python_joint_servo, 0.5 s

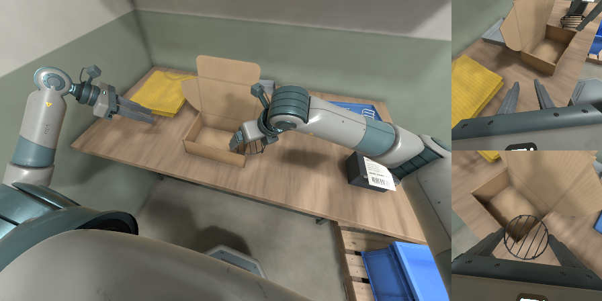R joints 72 14 -74 124 -124 96 59, 512 85 130, 35 30 -89, 66 -75 0, 119. L joints -3 52 34 116 -90 92 -32, 488 471 142, 49 -51 -71, -72 -69 0, 41. Torso joints 666. Base. Camera 124 28 583, 56 21 -80, 35 -94 0
right.servo_j([1.252, 0.243, -1.295, 2.157, -2.164, 1.669, 1.028])
right.gripper.move(0.119)
left.servo_j([-0.053, 0.906, 0.586, 2.033, -1.576, 1.605, -0.562])
left.gripper.move(0.041)
torso.move(0.666)
base.move(0.000, 0.000, 0.000)

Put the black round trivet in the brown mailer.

right.servo_j([1.282, -0.054, -1.334, 1.785, -2.285, 1.699, 1.161])
right.gripper.move(0.109)
left.servo_j([-0.053, 0.906, 0.587, 2.036, -1.576, 1.605, -0.560])
